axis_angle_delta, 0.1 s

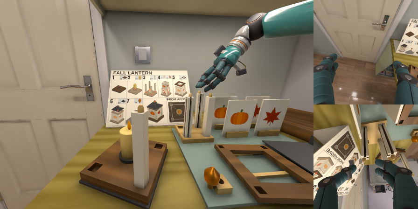R 589 -167 190, 2 63 -77, -100 3 0, 43, tips 0 -30 145, 12 29 146, -12 30 147. L 318 472 316, 75 15 -64, 21 -98 1, 126, tips 0 75 145, 12 -74 147, -12 -74 147. Base. Head 0 14. Camera 200 0 214, 97 0 -24, 0 -100 0

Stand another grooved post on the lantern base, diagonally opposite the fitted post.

right position: 0.1 -0.2 -1.5; rotation: -0.02 0.99 -0.11 0.1; gripper: 3.4; thumb: 0.0 0.4 0.0; index: 0.0 -0.4 0.0; middle: 0.0 -0.4 0.0
left position: 0.0 0.0 0.0
base: 0.0 0.0 0.0
